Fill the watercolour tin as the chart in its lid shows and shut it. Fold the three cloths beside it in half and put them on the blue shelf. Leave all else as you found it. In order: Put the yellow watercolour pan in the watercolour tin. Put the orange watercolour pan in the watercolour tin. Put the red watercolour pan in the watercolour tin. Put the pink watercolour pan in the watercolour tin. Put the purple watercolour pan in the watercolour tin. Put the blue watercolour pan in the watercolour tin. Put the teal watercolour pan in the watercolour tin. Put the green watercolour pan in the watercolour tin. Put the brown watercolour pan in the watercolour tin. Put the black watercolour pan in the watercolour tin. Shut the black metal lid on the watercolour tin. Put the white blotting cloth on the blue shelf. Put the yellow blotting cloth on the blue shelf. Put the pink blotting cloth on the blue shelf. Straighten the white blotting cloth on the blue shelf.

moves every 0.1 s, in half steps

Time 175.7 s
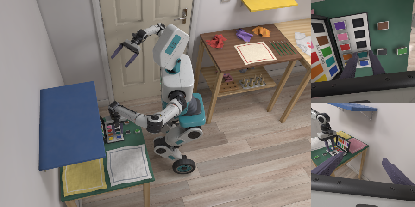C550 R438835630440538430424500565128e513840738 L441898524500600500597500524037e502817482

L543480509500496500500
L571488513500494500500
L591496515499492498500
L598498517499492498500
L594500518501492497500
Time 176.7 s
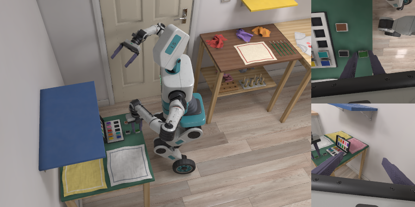C550 R438835630440538430424500565128e513840738 L473901530500600500594500533037e520821472

L500514500
L500508500
hold
hold
L500498500500500500497
hold
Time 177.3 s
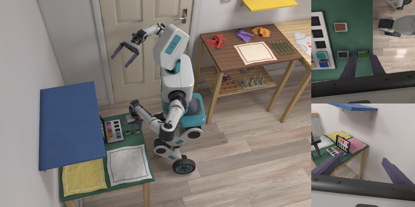C550 R438835630440538430424500565128e513840738 L473902530500600500594500533037e519822472

hold
hold
L500500500500500500497
L500500500500500500497
L500500500500500500497
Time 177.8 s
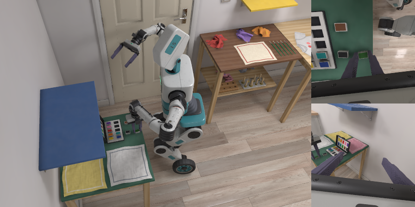C550 R438835630440538430424500565128e513840738 L473902530500600500594500533031e519822472

L500500500500500500497
hold
L500500500500500500497
L500500500500500500497
L500500500500500500497
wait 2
L500492500500500500497
L498482501e503504497
L494472502e500498500
L485468500500502500500
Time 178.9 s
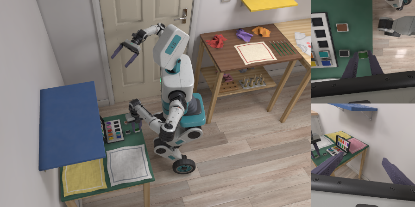C550 R438835630440538430424500565128e513840738 L472898530500600500594500533031e519822472

L454478502500504500500
L424492505500506500500
L408500506500506500500
L405500505500506500500
L405500505501508502500
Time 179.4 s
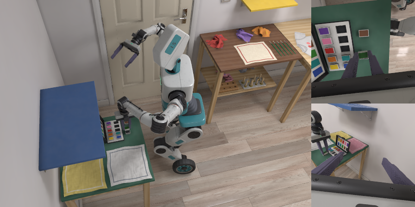C550 R438835630440538430424500565128e513840738 L452895531501600500596499528031e506814481

L411502505501508502500
L438508503
L467514502
L487514500
L497510499
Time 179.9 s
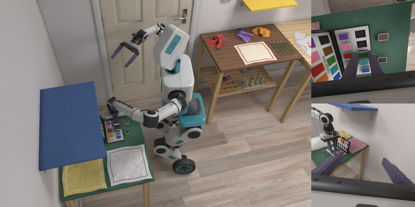C550 R438835630440538430424500565128e513840738 L438898532501600500597499525031e496814488

L500506500
Le501508496
hold
hold
hold
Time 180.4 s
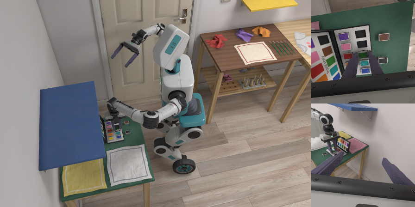C550 R438835630440538430424500565128e513840738 L438899532500600500597500525031e496815487

L500504500
L500506500
L502506499
L500506500
L500508500
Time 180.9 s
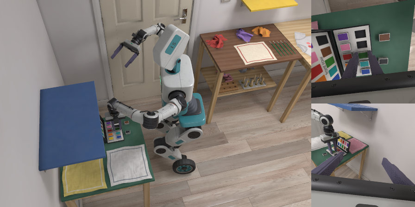C550 R438835630440538430424500565128e513840738 L438900532500600500597500525031e496815487

L500508500
L500508500
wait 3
L500504500
L500502500500502500506
hold
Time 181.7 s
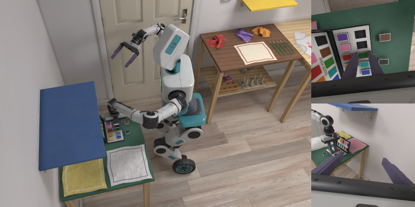C550 R438835630440538430424500565128e513840738 L438901532500600500597500525031e496815487

hold
R500500500
L500500500
hold
hold
hold
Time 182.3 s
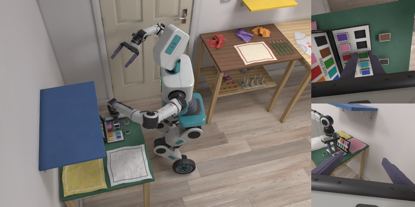C550 R438835630440538430424500565128e513840738 L438901532500600500597500524037e496815487

L500490500
L503482501
L515478514
L529480533
L546486552500502500500
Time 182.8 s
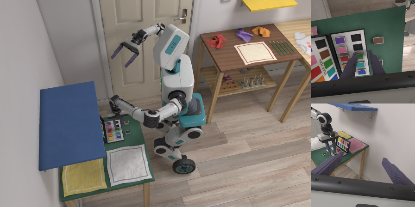C550 R438835630440538430424500565128e513840738 L443896537500600500597500524037e497813487

L558496563
L551506555500502500500
L537512537
L519520519
L506524506
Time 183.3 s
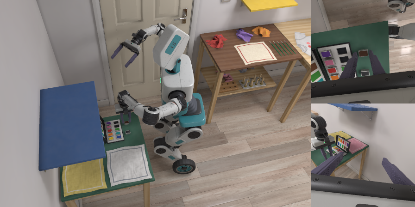C550 R438835630440538430424500565128e513840738 L453899548500600499597500523037e497810490

L500522500
L500516500
hold
hold
L499500498500500500497
hold
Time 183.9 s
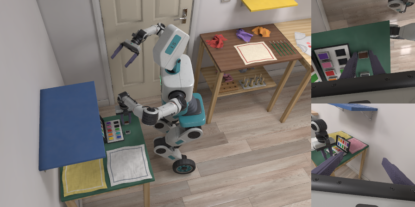C550 R438835630440538430424500565128e513840738 L453902548500600500597500523037e495811490

hold
hold
hold
L500500500500500500497
hold
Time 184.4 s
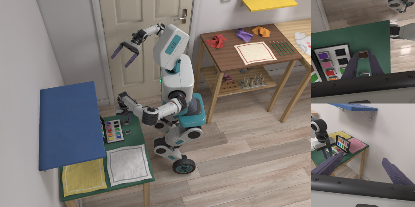C550 R438835630440538430424500565128e513840738 L453902547500600500597500523032e495811490

L500500500500500500497
hold
L500500500500500500497
L500500500500500500497
L500500500500500500497
hold
L500500500500500500497
hold
L500498500
L500492500
L498484501
L498474501
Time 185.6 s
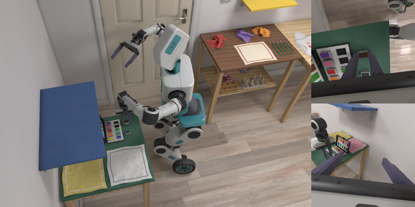C550 R438835630440538430424500565128e513840738 L453900547500600500597500523031e496810490

L492468496
L468476485
L443490474500498500500e486512502
L433500469
L433502469500498500500
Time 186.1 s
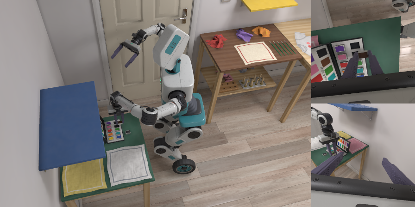C550 R438835630440538430424500565128e513840738 L441896542501600500597500524031e494811491

L456508480
L481514493
L495514497
L499510498
L502506499
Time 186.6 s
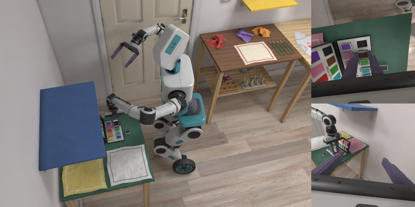C550 R438835630440538430424500565128e513840738 L436898540500600500597500524031e492813492

hold
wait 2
L500502500
L500504500
L500506500
L500506500
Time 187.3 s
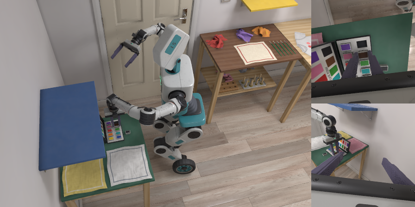C550 R438835630440538430424500565128e513840738 L436899540500600500597500524031e491813492

L500506500
L500508500
L501508502
L500508500
L500504500
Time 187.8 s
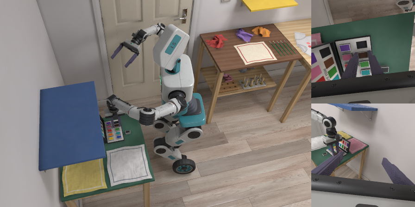C550 R438835630440538430424500565128e513840738 L436901540500600500597500524031e491814492

hold
hold
L500502500
L500500500500500500506
hold
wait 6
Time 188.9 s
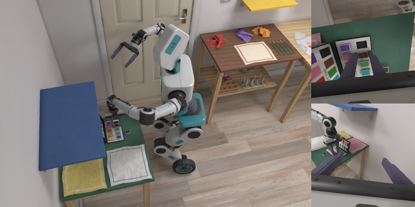C550 R438835630440538430424500565128e513840738 L436901540500600500597500524037e491814492

L500490500
L502482499
L510478493
L522478484500502500500
L545486471500504500500
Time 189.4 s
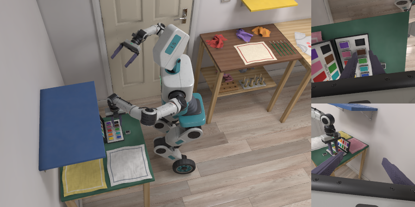C550 R438835630440538430424500565128e513840738 L439897538500600500597500524037e494812490

L565496460500506500500
L572500456500506500500
L566502458499506498500
L545508471499506498500
L523516486e517522482
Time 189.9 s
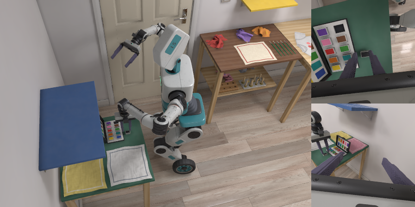C550 R438835630440538430424500565128e513840738 L455897528499600500598501518037e510817478

L509522495
L501522497
L500518500
L500514500
hold
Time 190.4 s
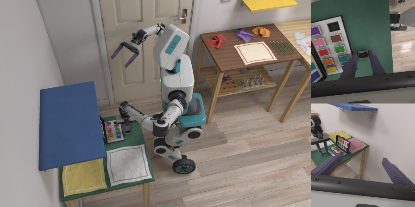C550 R438835630440538430424500565128e513840738 L456902527500600500598500518037e510819477

L500502500
L500500500500500500497
hold
hold
hold
L500500500500500500497
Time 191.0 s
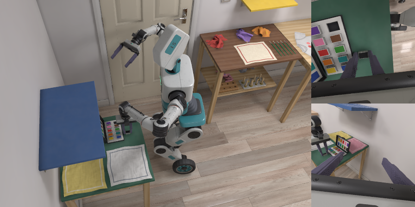C550 R438835630440538430424500565128e513840738 L456902527500600500598500518034e510819477

hold
L500500500500500500497
hold
L500500500500500500497
L500500500500500500497
L500500500500500500497
hold
L500500500500500500497
L500498500
L500492500
L500482500
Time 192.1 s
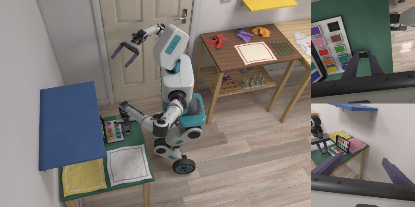C550 R438835630440538430424500565128e513840738 L456901527500600500598500518031e510819477

L499472503
L492468509
L471478526500498500500
L449490546500494500500
L439498557500494500500
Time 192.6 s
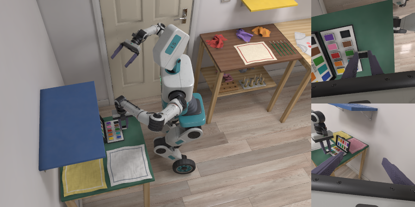C550 R438835630440538430424500565128e513840738 L449895534500600500598500521031e504814482

L435500561500494500500
L437502560
L442504556501496502500
L461508536501496502500
L481512514
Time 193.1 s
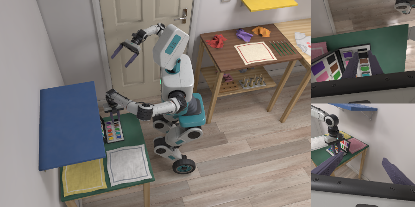C550 R438835631440538430424500565128e513840738 L435897548501600499597499524031e488810498

L495514504
L498512501
hold
hold
hold
L502502499
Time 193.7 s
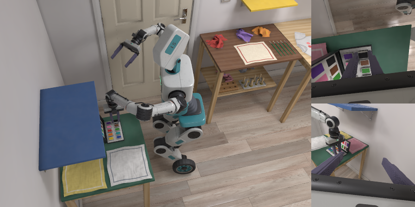C550 R438835630440538430424500565128e513840738 L434899548500600500597500524031e487811498

L502504499
L500504500
L500506500
L500508500
L500508500
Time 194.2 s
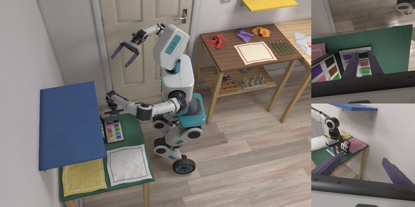C550 R438835630440538430424500565128e513840738 L434900548500600500597500525031e487812498

L500508500
L500508500
hold
hold
L500502500
L500500500500500500506
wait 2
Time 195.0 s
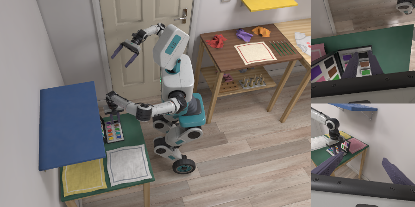C550 R438835630440538430424500565128e513840738 L434901548500600500597500524035e486812498

hold
hold
hold
L500490500
L500478500
L498464494499500504500
